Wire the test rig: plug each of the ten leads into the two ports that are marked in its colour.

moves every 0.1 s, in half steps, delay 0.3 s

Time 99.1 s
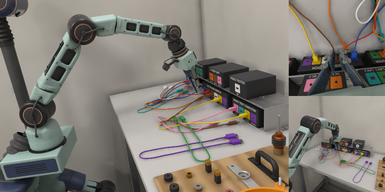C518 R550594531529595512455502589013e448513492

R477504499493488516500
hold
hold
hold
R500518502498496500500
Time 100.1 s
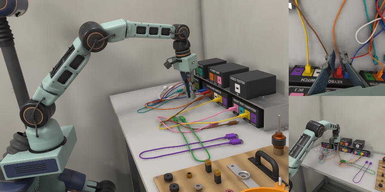C518 R543601531510599508440500580013e455520493

R500506500
hold
hold
R500500500500498500487
hold
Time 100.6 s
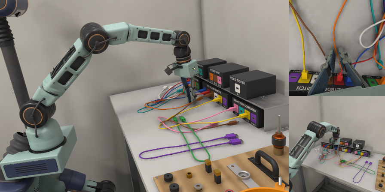C518 R543606531510599508440500580013e456520492

R500500500500500500500
hold
hold
hold
R500498500
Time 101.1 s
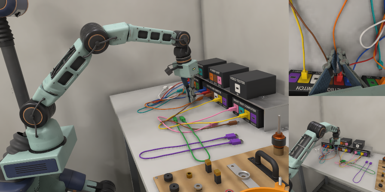C518 R543606531510599508439500580003e456520492

R500496500
R500494500
hold
hold
hold
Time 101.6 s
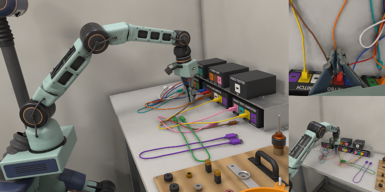C518 R543605531510599508439500580003e456520492

R482496494500506500500
R464492486500514500500
R450492480500520500500
R449498481500524500500
R453506482500520500500
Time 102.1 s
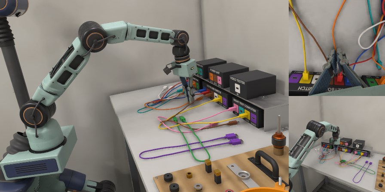C518 R538604529511599508445500583003e452516492

R462512486500516502510
R478510493
hold
hold
R500498500
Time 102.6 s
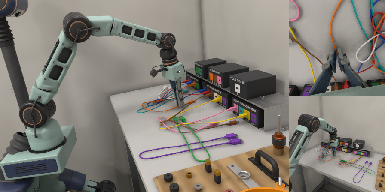C518 R528605526512599506457500590013e443508490

R500484500
R500466500
R500452500
R500450500
R500468500
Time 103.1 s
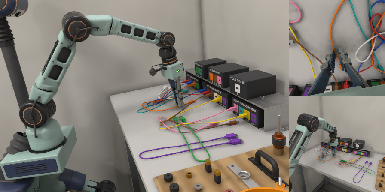C518 R528600526512599506457499590013e442508490

hold
hold
hold
hold
hold
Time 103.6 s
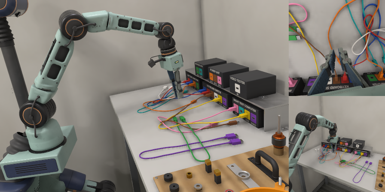C518 R528595526512599506457499590013e440507490

hold
hold
hold
hold
hold
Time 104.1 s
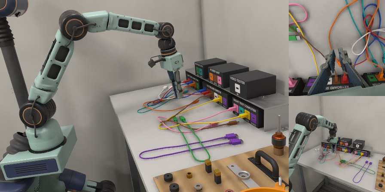C518 R528595526512599506457499590013e440507490

hold
hold
hold
hold
hold
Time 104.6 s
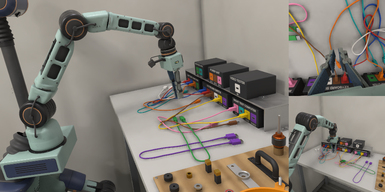C518 R528595526512599506457499590013e440507490

hold
R515504505506494488507
R532506507513488477500
R534504505518486471500
R532504505518486471500
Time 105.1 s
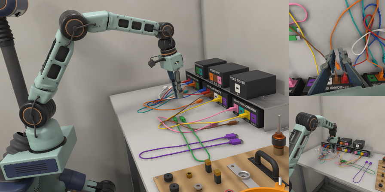C518 R530595526515599508455499590014e439506490

R530504506518486471500
R532504507520484471500
R534506505518486471500
R534506505515488476500
R519504504509492486500
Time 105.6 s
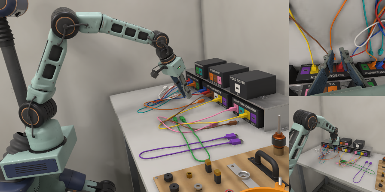C518 R539597528538589527443499582020e435504482

R506500501
hold
hold
hold
hold
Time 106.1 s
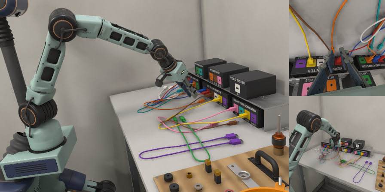C518 R543597528546581536438500579020e436505476

R509500504500510500486
R518500508500520500500
R520506514500522500500
R518516508500518500500
R512522506500510498500
R504522501500504500515
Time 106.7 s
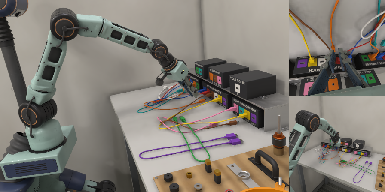C518 R546598530549582531448500585002e436505482

R501512496
R504504491
R506500490
R508502488
R509510494
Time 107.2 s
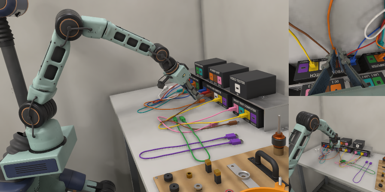C518 R548602530551582528452500587017e438506484

R511516502
R512516506
R512510506
R510508506
R508508506500500498497
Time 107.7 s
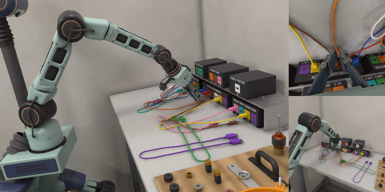C518 R550604529551582528452500588016e441507483

R505508505500500498508
R505508503500500500490
hold
hold
R502500500500498500504
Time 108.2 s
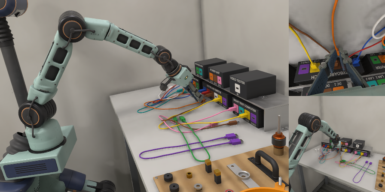C518 R551604529551581528452500588014e441507484

R498496500500498500516
R498492498
R500492498
R502496498
hold
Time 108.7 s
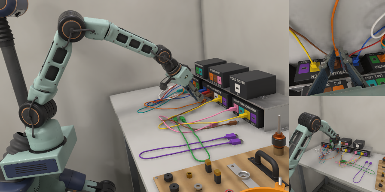C518 R550603529551581528451500587021e440507483

hold
hold
R496502499500508500497
R491506496500512500494
R487512495500508500500
R486516493500504500500
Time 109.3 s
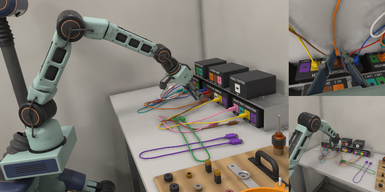C518 R550603528551581527453500588018e439506484

hold
hold
hold
R500500500500500500484
hold
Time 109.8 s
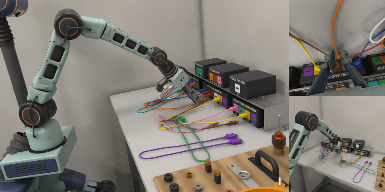C518 R547605527553581525457500590016e438505485

hold
hold
hold
hold
R492500500500496500500
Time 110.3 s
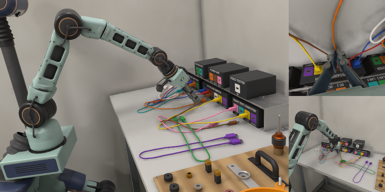C518 R547605527553581525457500590002e438505485

R475498497500490500500
R458496495500480500500
R448498497500472500500
R451500499500472502500
R457502501500478502500
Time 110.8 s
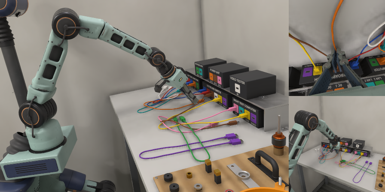C518 R542605527551581529450500587002e435504481

R470504503500486500500
R486502501
hold
R502500500500500502500
hold
